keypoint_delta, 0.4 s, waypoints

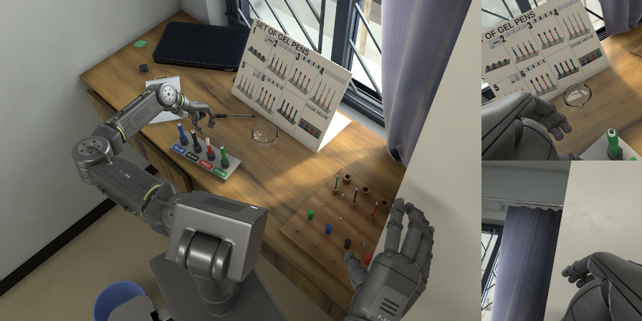R 123 525 248, 10 42 90, 57 -76 29, 81, tips 13 -10 103, 18 89 104, 3 90 105, -11 90 102, -24 88 86. L -201 1115 911, 16 95 -27, -71 -8 -70, 23, tips 13 -21 105, 20 -57 106, 5 -57 105, -8 -34 55, -18 -33 50. Base. Camera 2165, -7 82 57, 100 8 0

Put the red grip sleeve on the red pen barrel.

R501500501499500499499500499t500500500 L636503423524490482517495499t500500500i500500500m500501500r500500499l500500500 B500500500
